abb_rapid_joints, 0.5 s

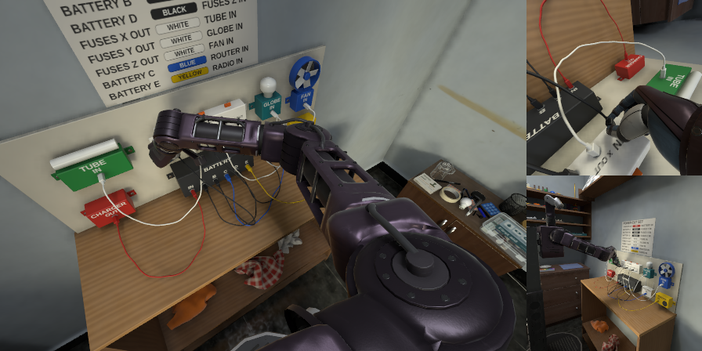R joints 65 32 -70 85 44 -65 -46, 631 -137 1024, 57 -51 -64, 23 85 -47, 1, tips 7 30 104, 14 49 106, 6 37 55, -9 35 49, -18 34 45. Torso joints 783. Base. Head -37 50. Camera 113 -48 1499, 51 -38 -77, -60 -80 0
MoveAbsJ [64.6,32.4,-69.5,85.1,44.2,-65.2,-46.4], vmax, fine, tool0;
g_MoveTo 0.7;
Set_thumb [7.4,29.7,103.8];
Set_index [14.1,48.6,105.5];
Set_middle [5.5,37.3,55.1];
Set_ring [-8.6,35.4,49.1];
Set_little [-18.1,34.5,44.6];
Set_torso [783.1];
Set_base [0.0,0.0,0.0];
Set_head [-37.1,50.4];

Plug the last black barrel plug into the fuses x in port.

MoveAbsJ [65.2,31.3,-69.4,82.0,44.9,-64.0,-48.3], vmax, fine, tool0;
g_MoveTo 0.5;
Set_thumb [10.2,36.4,102.5];
Set_index [14.0,43.1,103.5];
Set_middle [5.5,36.7,55.5];
Set_ring [-8.5,35.4,49.4];
Set_little [-17.8,34.5,44.1];
